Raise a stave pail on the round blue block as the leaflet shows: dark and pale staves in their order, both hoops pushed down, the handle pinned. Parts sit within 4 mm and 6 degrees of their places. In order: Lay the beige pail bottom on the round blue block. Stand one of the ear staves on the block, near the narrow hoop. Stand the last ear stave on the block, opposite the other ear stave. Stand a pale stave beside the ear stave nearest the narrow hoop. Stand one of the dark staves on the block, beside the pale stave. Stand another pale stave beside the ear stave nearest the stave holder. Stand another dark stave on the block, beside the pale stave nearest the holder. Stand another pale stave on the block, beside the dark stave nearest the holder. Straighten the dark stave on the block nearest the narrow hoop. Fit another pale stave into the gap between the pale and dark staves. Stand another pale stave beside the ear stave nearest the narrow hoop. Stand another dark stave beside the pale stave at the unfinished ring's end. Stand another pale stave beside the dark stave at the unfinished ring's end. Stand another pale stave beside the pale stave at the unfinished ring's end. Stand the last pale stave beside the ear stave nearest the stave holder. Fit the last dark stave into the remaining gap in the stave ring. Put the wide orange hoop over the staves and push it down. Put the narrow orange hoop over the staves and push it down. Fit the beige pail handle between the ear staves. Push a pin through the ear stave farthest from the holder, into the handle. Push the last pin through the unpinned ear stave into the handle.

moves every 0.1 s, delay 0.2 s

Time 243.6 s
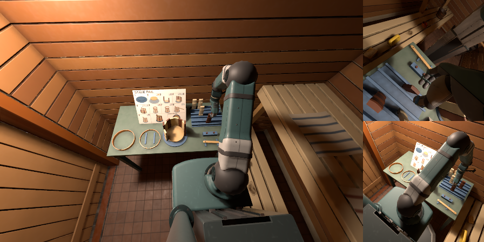C558 R561691390492593536506537407030t515524624i524569625m507569625e553568336 E496558

hold
R500509500
R500519500500501500500
R500523500
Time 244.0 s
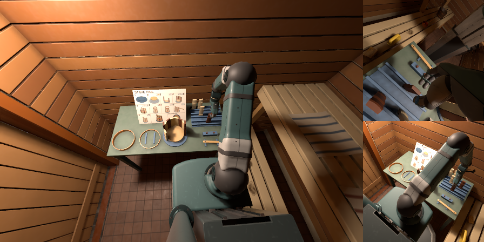C558 R561693390492593537506537407030t515524624i524569625m507569625e553569337 E496558

R500521499
R500512499
R500503500
hold
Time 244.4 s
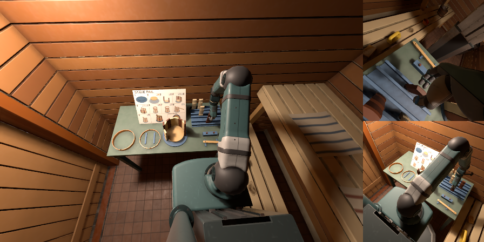C558 R561702390492593536505537407030t515524624i524569625m507569625e553575340 E496558

Rt500506500i500496500m500495500
hold
Ri500496500m500495500
Rt500505500i500496500m500495500
Rt500504500i500496500m500495500
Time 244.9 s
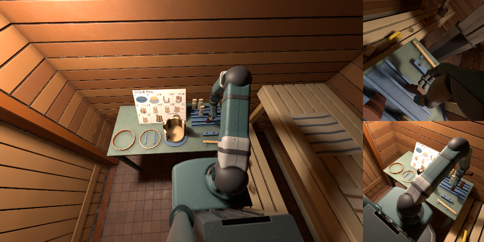C558 R561702390492593536505537407021t515529624i524566625m507565625e553575340 E496558

Rt500504500i500496500m500495500
Rt500505500i500496500m500494500
Rt501500500i500496500m500499500
Ri500495500
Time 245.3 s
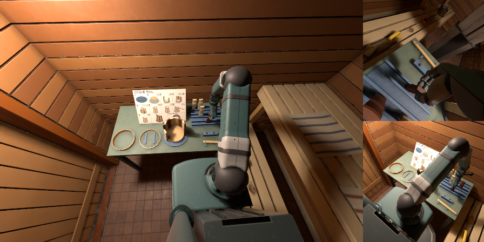C558 R561702390492593536505537407013t515533625i524562625m507560626e553575340 E496558

Rt500504499i499500500m499497499
Rt500511497i499498499m499494498
Rt501515495i499497498m499493497
Rt501515495i499494498m500493497
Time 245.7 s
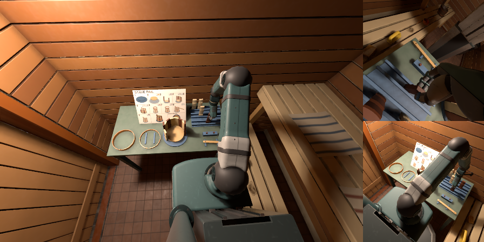C558 R561702390492593536505537407012t515532625i524559626m507559626e553575340 E496558

Rm500492497
Rt501513496
hold
hold
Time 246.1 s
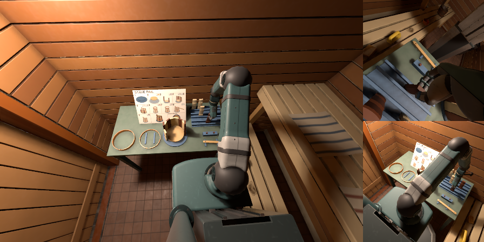C558 R561702390492593536505537407009t515535624i524559625m506558626e553575340 E496558

R500493500
R500485500
R500475496
R500468491
